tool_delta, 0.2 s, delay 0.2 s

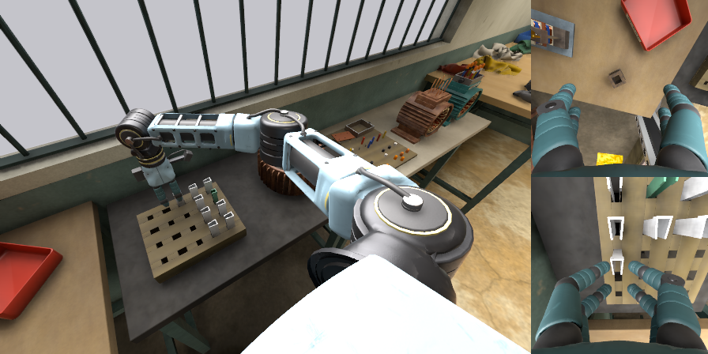R -268 490 395, 0 100 0, 53 0 -85, 23, tips 18 -20 131, 19 20 131, -19 19 131, -19 -19 131. L -538 300 -2, 0 100 0, 66 0 75, 112, tips 19 66 131, 19 -66 131, -19 -66 131, -19 66 131. Base. Head -49 46. Camera 586, 0 72 69, 100 0 0

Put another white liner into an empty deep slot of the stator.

R501499500500500500492t500504500i500495500m500495500r500505500 L500500500500500500500 B500500500 E501500
